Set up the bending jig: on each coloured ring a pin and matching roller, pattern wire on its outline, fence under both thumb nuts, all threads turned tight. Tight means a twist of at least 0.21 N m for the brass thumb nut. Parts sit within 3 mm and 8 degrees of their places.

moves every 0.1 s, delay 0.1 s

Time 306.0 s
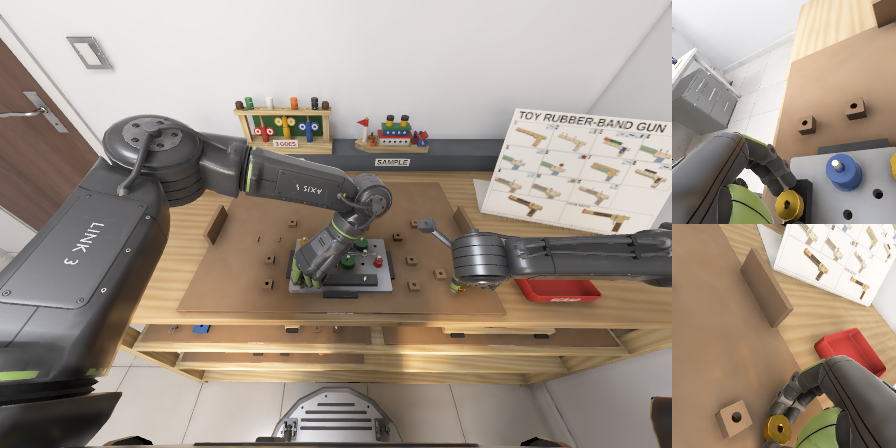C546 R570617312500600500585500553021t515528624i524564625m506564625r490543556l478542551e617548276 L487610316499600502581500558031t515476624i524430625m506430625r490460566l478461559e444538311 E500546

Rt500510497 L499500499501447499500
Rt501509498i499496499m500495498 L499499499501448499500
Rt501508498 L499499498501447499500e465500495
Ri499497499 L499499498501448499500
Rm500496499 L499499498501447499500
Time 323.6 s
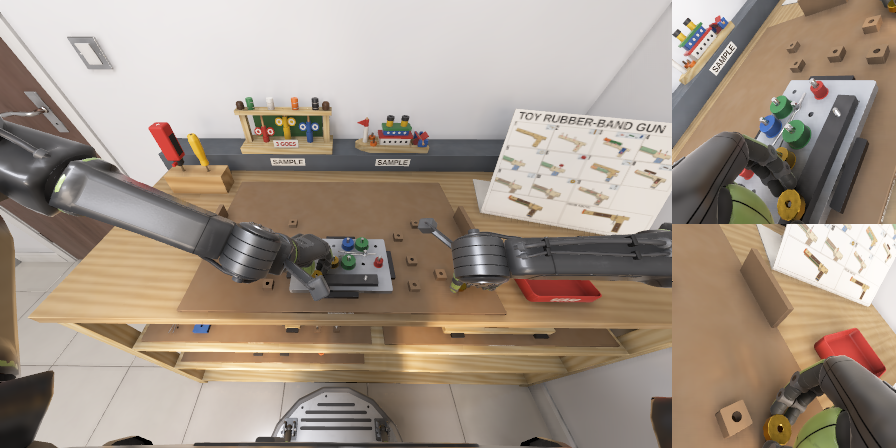C546 R571617312500600500585500553021t515528624i523564625m506564625r490543556l478542551e618548276 L487611316500600501448501414030t515475624i524431625m506430626r490457556l478458551e407527299 E500546

L501499499501448500500r500502506l501502505e552504521
L500499499501448500500t500501500i500499501r500501504l500501503
L499499500501448500500m500501500r500503504l501501506
L499499499501447500500i500499500m500501499r500501505e543504508
L499499499501449500500l501501504
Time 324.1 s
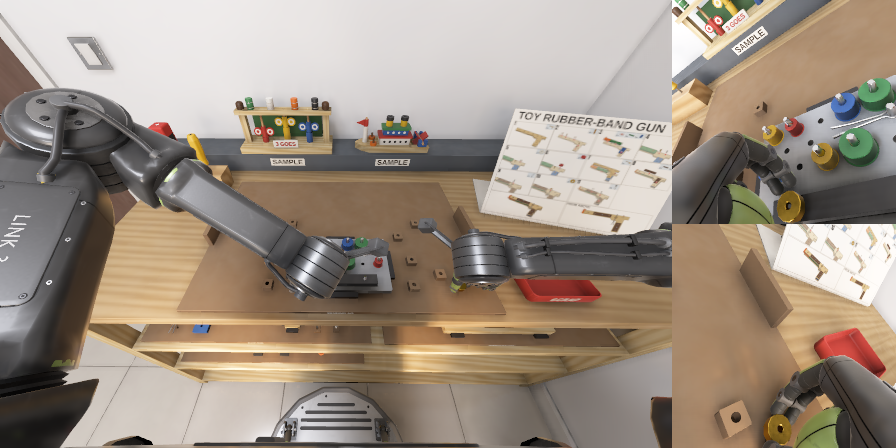C546 R570617312500600500585500553021t515528624i523564625m506564625r490543556l478542551e618548276 L487611316500600501543501410032t515476624i524430626m506429626r490459561l478460555e431532309 E500546

L500499499501448500500l500500502
L499500499501448499500r500500502e521506502
L499500499501449499500e516501500
L499499499501449500500e512498499
L498499498500448500500
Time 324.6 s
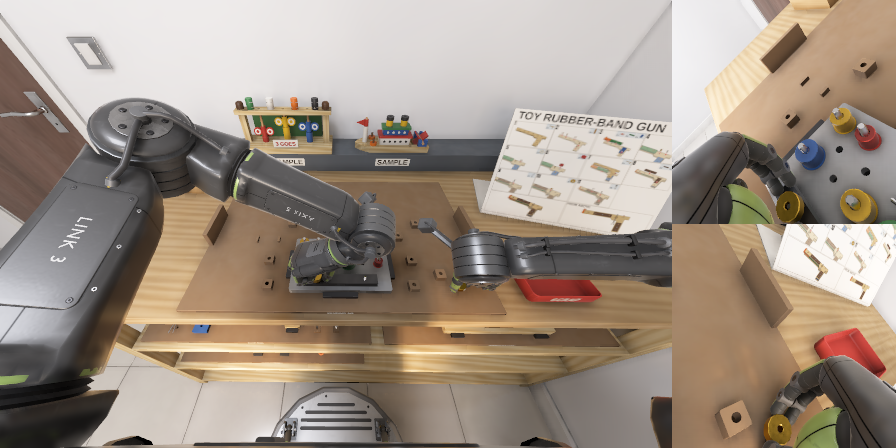C546 R570617312500600500585500553021t515528624i523564625m506564625r490543556l478542551e617548276 L487611316500600502599501486032t515477624i524430625m506430625r490460566l479461559e445534310 E500546

L499499499501449499500
L498500499501449499500e488507502
L498499499501448499500
L499499499501449499500e475512502
L499500498501449499500
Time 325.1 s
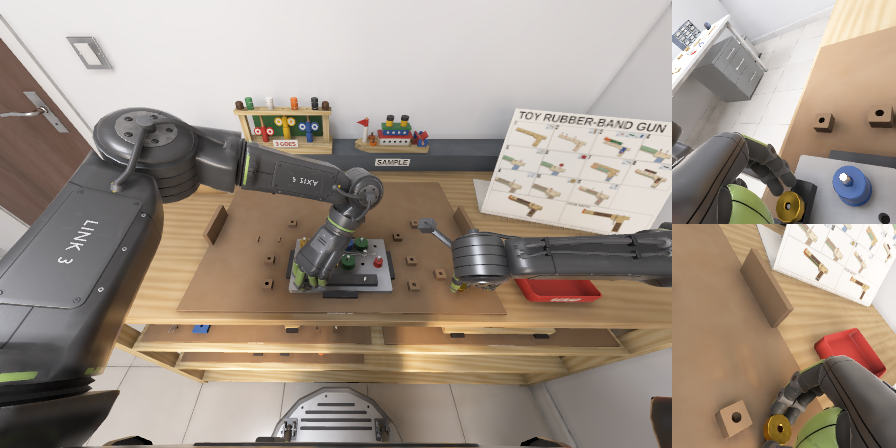C546 R570617312500600500585500553021t515528624i523564625m506564625r490543556l478542551e617548276 L487611316499600502566500576032t515477624i524430625m506430625r490460566l479461559e442537311 E500546

L499500498501449499500
L499499498501449499500
Rt499510497 L499499498501448499500
L499499498501449499500e460493487
L499499499501449499500
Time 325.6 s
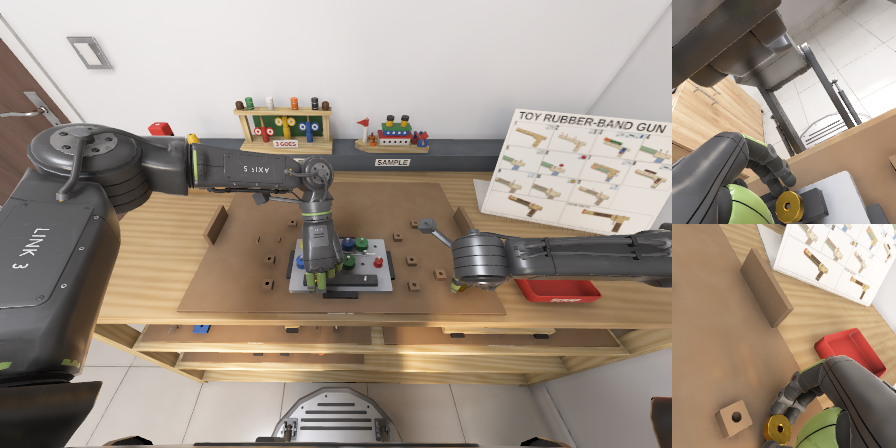C546 R570617312500600500585500553021t515529624i523564625m506564625r490543556l478542551e618548276 L487611316499600501473498596032t515477624i524430625m506430625r490460566l479461559e422540309 E500546

Rt500510497m500494498 L499499499501453499500
Rt501511497i499496499 L499499498500470499500
Rt501512497i499495499m500493498
Rt501513497m500493497
Rm500492497
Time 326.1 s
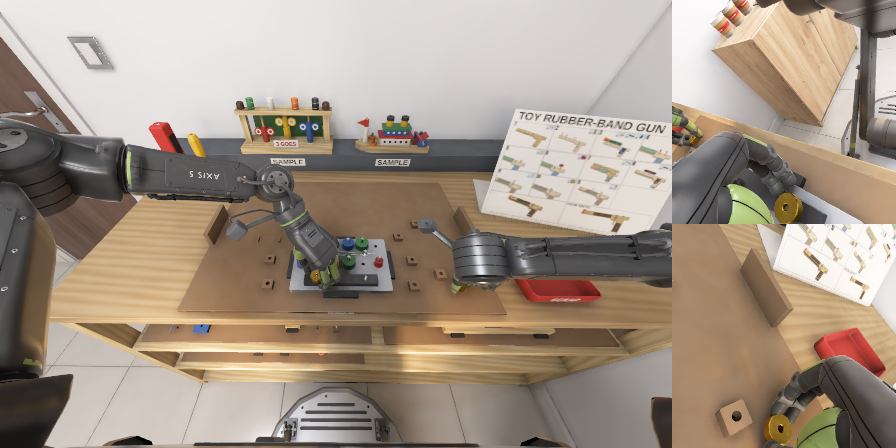C546 R571617312500600500585500553021t514529624i523565625m506565626r490543556l478542551e618548276 L488611316499600501419499559032t515477624i524430625m506430625r490460566l479461559e408535303 E500546

Rt501512497m500493497 L499499499501500500500t500495500i500505500m500504500
L499499500501499500500i500509500
Rt501510497i500496499m500494498 L499499501500498500500t500495500i500504500m500504500
Lt501500500i500504500m500504500
Rt501509497i500497499 Lt500501500i499500500m500504500
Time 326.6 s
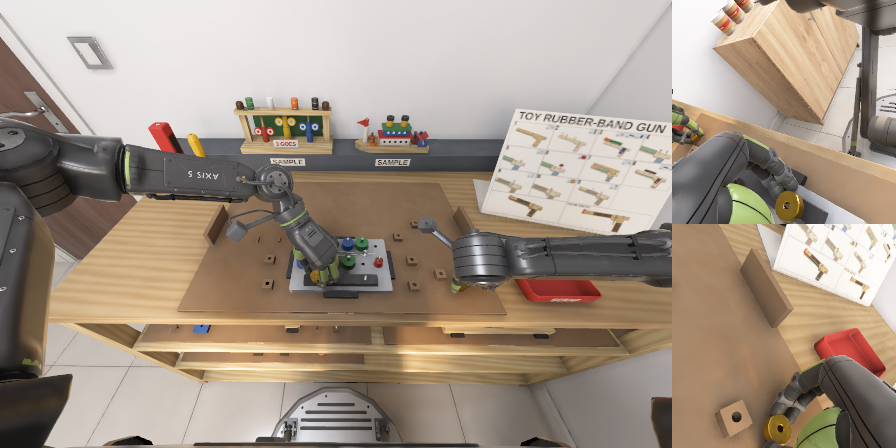C546 R570617312500600500585500553020t515529624i523564625m506564625r490543556l478542551e618548276 L487611316499600501419499558024t515473625i524436625m506434625r490460566l479461559e408535303 E500546

Rt501509498 Lt500499500m500499500
Rt501510498i499496499 Lt501486496i499506498m500505498r500499499l500500499
Rt501513497i499495499m500493498 Lt502473491i499512496m499510495r500500497l500500497
Rm500493497 L499499499500503500500t503470489i498514495m499513494l501500497
L499499499500517500500t503472490r500500497
